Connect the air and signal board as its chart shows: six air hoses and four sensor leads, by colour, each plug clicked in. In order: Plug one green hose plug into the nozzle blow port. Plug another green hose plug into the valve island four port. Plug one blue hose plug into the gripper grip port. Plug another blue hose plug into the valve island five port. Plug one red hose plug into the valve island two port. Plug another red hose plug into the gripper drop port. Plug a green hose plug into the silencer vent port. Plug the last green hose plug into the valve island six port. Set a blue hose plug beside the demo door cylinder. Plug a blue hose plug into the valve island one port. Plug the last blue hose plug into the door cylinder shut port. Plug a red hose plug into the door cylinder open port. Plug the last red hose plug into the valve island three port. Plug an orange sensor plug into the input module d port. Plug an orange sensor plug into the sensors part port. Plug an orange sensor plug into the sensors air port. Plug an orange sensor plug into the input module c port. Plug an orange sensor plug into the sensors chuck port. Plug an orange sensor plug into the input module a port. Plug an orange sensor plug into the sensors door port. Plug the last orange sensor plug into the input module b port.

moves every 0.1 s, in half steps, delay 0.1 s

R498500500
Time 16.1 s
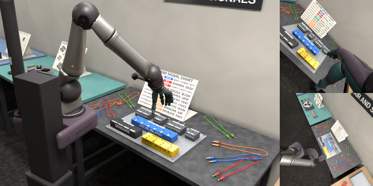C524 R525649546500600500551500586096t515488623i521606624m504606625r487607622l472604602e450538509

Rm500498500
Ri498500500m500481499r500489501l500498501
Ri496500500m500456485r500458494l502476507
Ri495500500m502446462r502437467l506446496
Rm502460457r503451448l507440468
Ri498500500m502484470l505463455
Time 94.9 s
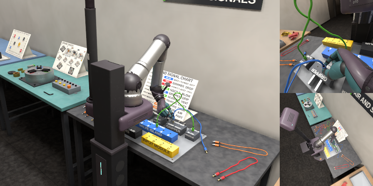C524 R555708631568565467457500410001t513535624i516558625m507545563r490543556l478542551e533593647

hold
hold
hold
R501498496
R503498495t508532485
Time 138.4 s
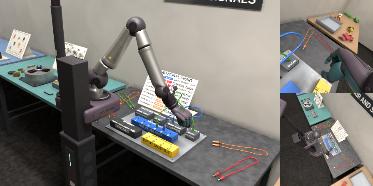C524 R565687568512597520587500450013t515527624i515567625m506543574r490540566l479540559e497562595

B500448499
B499457499
B499468500
B500483500
hold
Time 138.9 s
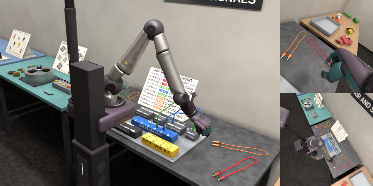C524 R584687549512597520586500450013t515527624i515567625m506543574r490540566l479540559e516562577

hold
hold
hold
hold
hold
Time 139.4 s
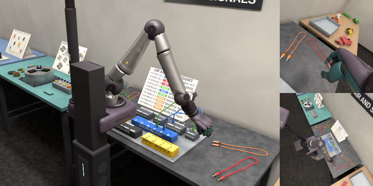C524 R585687549512597520586500450013t515527624i515567625m506543574r490540566l479540559e517562576

hold
R501498496494502503500
R506498489489506506500
R513498482481512511500
R519500477474516516500
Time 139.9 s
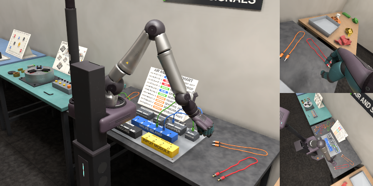C524 R585687548511598518586500449013t515527624i515567625m506543574r490540566l479540559e518562578

R524498474469518521500
R526498472467518523500
R526498470465520526500
R527498467465520526500
R527500467466520527500
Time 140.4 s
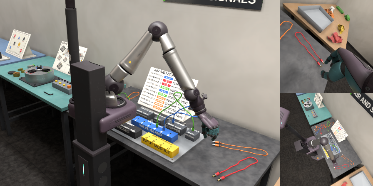C524 R590687541497600497579501438013t515527624i515567625m506543574r490540566l479540559e522566589

R527502467468520527500
R527512467470520529500
R528522469470520529500
R527540467470520531500
R527552467470520531500
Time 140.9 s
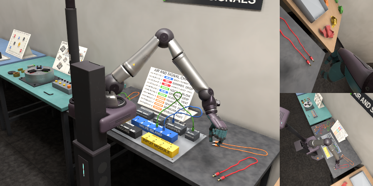C524 R595689534474594476569501427013t515527624i515567625m506543574r490540566l479540559e532576592

R525564468473520533500
R522572470475520532500
R518582475478518530500e563628474
R513590482482514525500e554628469
R506586487487510518500
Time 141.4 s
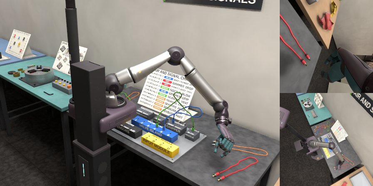C524 R600702527449579465557500418013t515527624i515567625m506543574r490540566l479540559e547600590

R501576494
R498560498
R498544500
R498524500
hold
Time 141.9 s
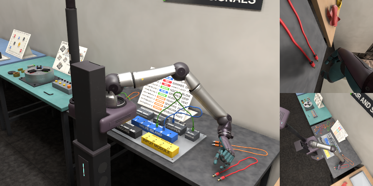C524 R601717525441572463553500415013t515527624i515567625m506543574r490540566l479540559e553617586

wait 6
R496498501
hold
hold
hold
R498512500497500505500t500503500i500497500
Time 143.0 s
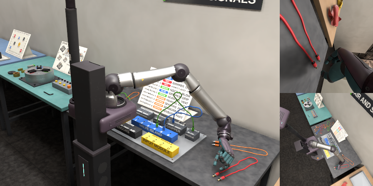C524 R601718525441572463554500416013t515527624i515567625m506543574r490540566l479540559e553618586

R500526502493498509500i500496499r500500499
R500540502490496516500i500498500r501500500
R503544504489494518500t500504499i500496499r500500499
R500542502490496514500t500498500i500502500r500500501
R498536500t501505499i501495499m500500499r500500499
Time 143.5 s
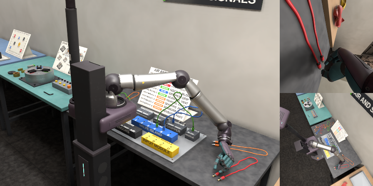C524 R601725526436565458555500417007t515531623i516563625m506543574r490540566l479540559e554627586

R498526498t501510497i501490497m500500497r500500497l500500497
R498518498t502515496i502486496
Rm500500497r500500497
Rt501493502i499507502m500500502r500500502l500499502
Rt502491503i499508502r500500502
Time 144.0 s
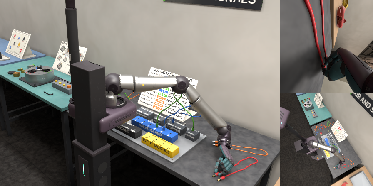C524 R602729525435562456556500417000t513537622i516559624m506543571r490540563l479540556e554634585

Rt502490503i498508502r500500502l500500502
Rt501496501i499504501m500500502r500500502l500500501
Rt500507500i500495500
Ri501493500
Rt500508499i501492499
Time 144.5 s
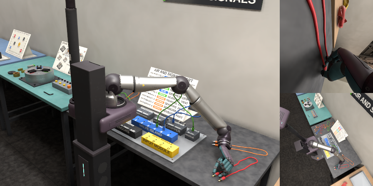C524 R601730526435563456556500417007t515531625i515563626m506543574r490540566l478539559e554635585

Ri501493500
Rt501507498i501492498m500500499r500500499
Rt501513496i502487495m500500497r500500497l501501498
Rt502519493i503482492
Rm500500497r500500497l501501497
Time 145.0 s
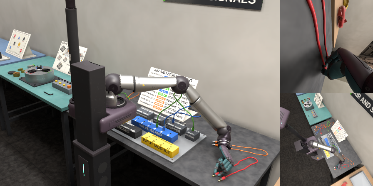C524 R601730526435563456556500417002t515534625i516559626m507543573r490540564l479539558e554635586

Rt502519493m500500497r500500497
Rt502518494m500500497r500500497l500500498
Rm500500497r500500497l500500498
hold
Rm500500497r500500497l500501498
R498488500t504526489i505476489m500500497r500501498l500501498e501492508
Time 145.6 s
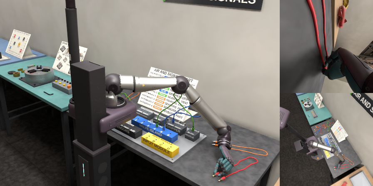C524 R601730526435563456556500417001t515535624i516559625m507544568r491540560l479540554e554635585

R498468500t504527488i505474488m500500497r500501498l500501498
R496438503t504528488m500500497l500501498
R495406505m500501498r499501499
R487384510i505473488e487396522
R481370521500502500500m500501499r499501499e478386530
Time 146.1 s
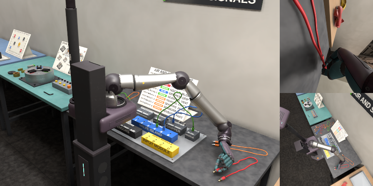C524 R601721526435563456556500417001t515536624i516559625m507544564r490541557l478542551e554627587

R471368533500506500500r500501499e471386533
R460370543500508500500r500502499e464388532
R452378554500510500500e458394533
R445384561500512500500e453400534
R442390568500514500500e449406534
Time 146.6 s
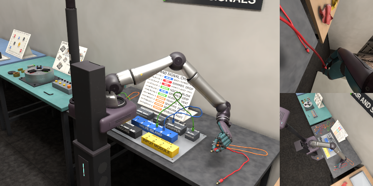C524 R595695533434563459553499415001t515536624i516559626m507545563r490543556l478542551e547602594

R438394570500514502500e444412533
R436396572500514502500e442418529
R434398573500514502500e437422526
R435398575500514500500e435426522
R437398574500516500500e434432520
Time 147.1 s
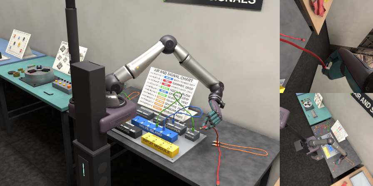C524 R583672548431563465545500411001t515536624i516559626m507545563r490543556l478542551e535583601

R433404577500516502500
R428414582500516502500
R421434591500518502500
R416458598500520500500
R412478602500520502500e454474527
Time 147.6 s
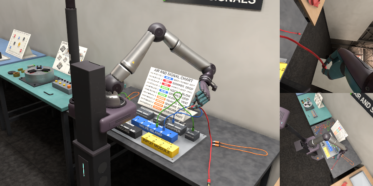C524 R568653565428563473535500406001t515536624i516559626m507545563r490543556l478542551e521569605

R411492605500520502500
R409498605500520502500
R409500605500522500500
R409500605500522500500
R409500605500522500500
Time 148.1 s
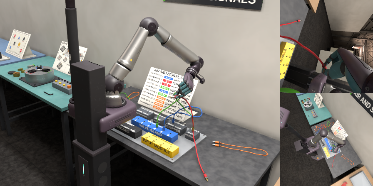C524 R550651588424563483521500402001t515536624i516559626m507545563r490543556l478542551e511564610

R416502600500520502500e487490492
R424502588500518502500e511490456
R435500575500516502500e537494426
R440498568500514500500e553502407
R440498568501514494500e562512402
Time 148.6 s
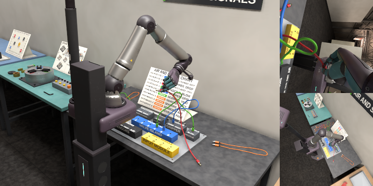C524 R533651609423563493508499400001t515536624i516559626m507545563r490543556l478542551e509561605

R438498572502512490500e568526403
R435494575503512481500e564530413
R431492577502514471500e549528434
R432492573502512463500e521512464
R441494564502510457500e489490492
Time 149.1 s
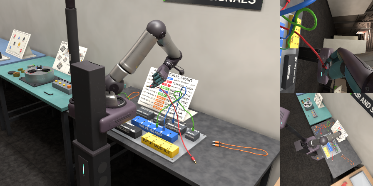C524 R520651624429571499500499400001t515536624i516559626m507545563r490543556l478542551e521565587

R453494548501506453500e463474510
R463494534501506453500
R473494522499504454500
R481496511499504454500t505527489
R486496504499502452500
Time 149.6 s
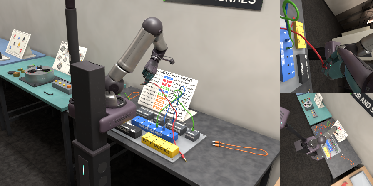C524 R511651635456590502495499400001t515536624i516559626m507545563r490543556l478542551e514560588

R490496500499502452500
R490496500499502452500
R492498499497502452500
R492498499497502452500
R491498497497502452500t501526488
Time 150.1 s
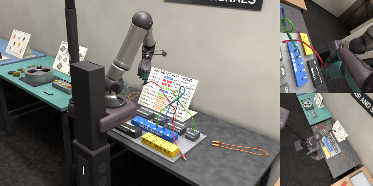C524 R510651636490599501493500400001t518536624i516559626m507545563r490543556l478542551e502554590

R492498499497502452500
R491498497497502452500
R491500497497502452500
R493500497497502452500
R492502499497502452500
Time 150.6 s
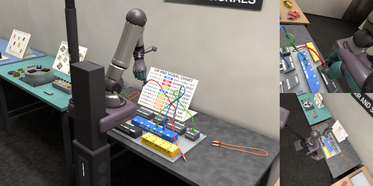C524 R510651636525597497491499400001t518536624i516559626m507545563r490543556l478542551e495552593

R492504499497502452500t500525489i505472487
R492512499497502452500
R493526497495502452500
R494552499495502452500
R496584499495502454500
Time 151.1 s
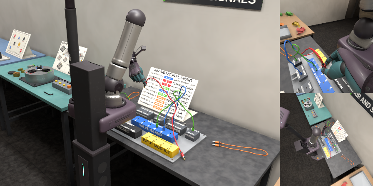C524 R510652636556582494489500401001t517536624i516559626m507545563r490543556l478542551e495554603

R496612499496502460500
R495628497497500470500
R495636497499500480500e531612627
R497638494
R499636494
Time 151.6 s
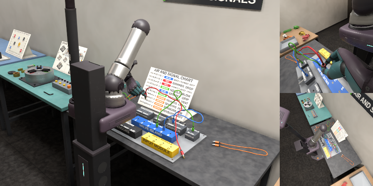C524 R510674636576564490488499401001t517536624i516559626m507545563r490543556l478542551e503572630

R499628494
R499612496
R499594496
R499574496
R499556496
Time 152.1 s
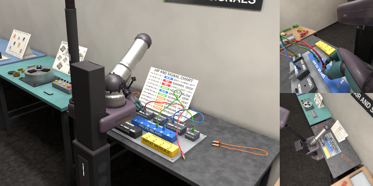C524 R510700636577563490488499401001t516536624i516559626m507545563r490543556l478542551e506594647

R499536496
R500518498
hold
hold
hold
